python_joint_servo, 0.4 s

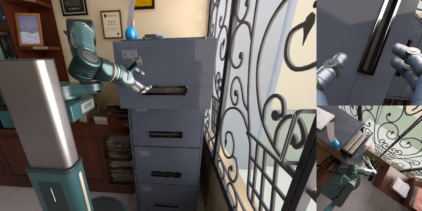R joints 73 79 34 91 60 100 8, -47 -432 1262, 78 -55 -31, -56 -39 -73, 51, tips 0 -33 122, 10 32 123, -10 32 123. Torso joints 841. Camera -601 -536 1357, 94 9 -33, 9 -100 -2
arm.servo_j([1.277, 1.373, 0.594, 1.584, 1.039, 1.744, 0.143])
arm.gripper.move(0.051)
arm.move_thumb(0.000, -0.033, 0.122)
arm.move_index(0.010, 0.032, 0.123)
arm.move_middle(-0.010, 0.032, 0.123)
torso.move(0.841)

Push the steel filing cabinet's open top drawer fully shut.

arm.servo_j([1.277, 1.374, 0.605, 1.591, 1.036, 1.735, 0.126])
arm.gripper.move(0.052)
arm.move_thumb(0.000, -0.034, 0.122)
arm.move_index(0.010, 0.033, 0.123)
arm.move_middle(-0.010, 0.033, 0.123)
torso.move(0.889)
